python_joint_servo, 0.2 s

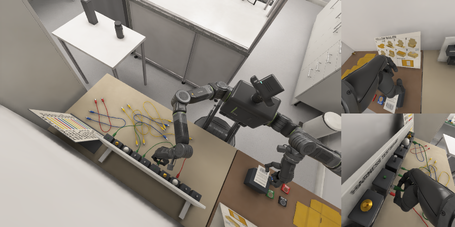R joints 118 33 -102 71 -113 95 -51, 676 -306 140, 36 11 -93, 4 -99 -10, 1, tips 16 35 105, 19 57 108, 6 46 62, -10 43 56, -22 42 51. L joints 141 45 -85 109 -91 104 -79, 466 178 321, 16 -23 -96, -82 -57 0, 12, tips 17 -28 106, 17 -66 108, 7 -43 74, -10 -40 66, -22 -39 59. Torso joints 174. Base. Camera 812 -244 1105, -42 -16 -89, -53 85 9
right.servo_j([2.054, 0.580, -1.778, 1.235, -1.964, 1.663, -0.887])
right.gripper.move(0.001)
right.move_thumb(0.016, 0.035, 0.105)
right.move_index(0.019, 0.057, 0.108)
right.move_middle(0.006, 0.046, 0.062)
right.move_ring(-0.010, 0.043, 0.056)
right.move_little(-0.022, 0.042, 0.051)
left.servo_j([2.462, 0.777, -1.482, 1.899, -1.584, 1.811, -1.380])
left.gripper.move(0.012)
left.move_thumb(0.017, -0.028, 0.106)
left.move_index(0.017, -0.066, 0.108)
left.move_middle(0.007, -0.043, 0.074)
left.move_ring(-0.010, -0.040, 0.066)
left.move_little(-0.022, -0.039, 0.059)
torso.move(0.174)
base.move(0.000, 0.000, 0.000)

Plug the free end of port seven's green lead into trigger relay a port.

right.servo_j([2.047, 0.554, -1.777, 1.191, -1.966, 1.648, -0.904])
right.gripper.move(0.000)
right.move_thumb(0.020, 0.053, 0.096)
right.move_index(0.023, 0.038, 0.094)
right.move_middle(0.006, 0.045, 0.063)
right.move_little(-0.021, 0.041, 0.051)
left.servo_j([2.461, 0.777, -1.482, 1.897, -1.585, 1.811, -1.382])
left.move_little(-0.021, -0.039, 0.059)
